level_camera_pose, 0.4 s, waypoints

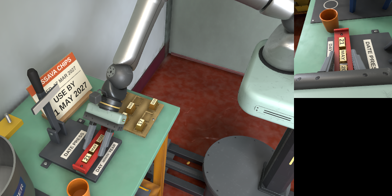R -149 730 493, -33 65 -69, -90 0 43, 40. Camera 767, 0 72 69, 100 0 0
R463683373467565431410500543040

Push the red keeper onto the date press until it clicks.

R463680374467564430410501543030
